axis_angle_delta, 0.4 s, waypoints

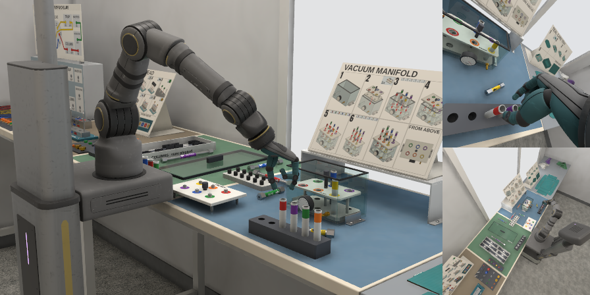R 232 -473 138, 0 0 -100, 79 -62 0, 16, tips 13 19 104, 13 60 106, 5 36 62. Base. Camera -734 -1439 553, 61 76 -23, 78 -63 0

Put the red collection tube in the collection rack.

position: 0.1 -0.1 -3.5; rotation: -0.38 0.84 -0.39 0.1; thumb: 0.0 0.0 0.0; index: 0.0 0.0 0.0; middle: 0.0 0.0 0.0
base: 0.0 0.0 0.0
